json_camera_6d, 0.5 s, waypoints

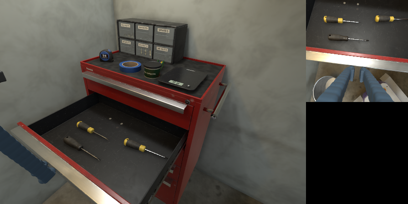R -346 211 486, 7 73 68, 85 31 -42, 18. Camera 571, 4 -84 -54
{"arm": {"position": [-0.346, 0.211, 0.486], "rotation": [0.522, -0.605, 0.601, 0.850, 0.313, -0.423], "gripper": 0.018}}

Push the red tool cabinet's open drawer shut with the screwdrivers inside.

{"arm": {"position": [-0.314, 0.185, 0.531], "rotation": [0.527, -0.634, 0.566, 0.845, 0.322, -0.426], "gripper": 0.018}}
